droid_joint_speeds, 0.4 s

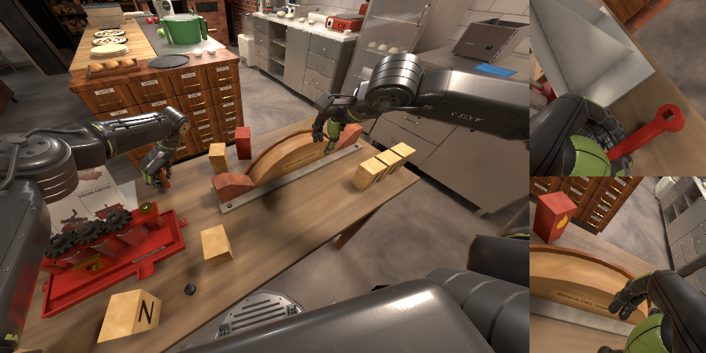R joints 123 70 -107 126 -104 74 -121, 440 -267 1006, 0 0 -100, 100 0 0, 38, tips 15 20 125, 24 73 125, 7 73 125, -10 40 66, -22 39 59. L joints 95 14 -118 55 89 -102 146, 574 229 844, 0 0 -100, 31 -95 1, 11, tips 16 -38 123, 22 -64 125, 4 -63 123, -13 -71 122, -27 -73 109. Torso joints 352. Base. Camera 99 -19 1317, 64 -15 -76, -23 -97 0

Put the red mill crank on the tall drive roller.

[0.00, 0.00, 0.00, 0.00, 0.00, 0.00, 0.00, 0.61, 0.000, 0.000, 0.000, 0.000, 0.000, 0.000, 0.000, 0.000, 0.000, 0.000, 0.000, 0.000, 0.000, 0.000, 0.000, 0.30, 0.09, 0.13, 0.13, 0.05, -0.29, -0.09, 1.00, 0.000, 0.000, 0.000, 0.000, 0.000, 0.000, 0.000, 0.000, 0.000, 0.000, 0.000, 0.000, 0.000, 0.000, 0.000, 0.001, 0.000, 0.000, 0.000]
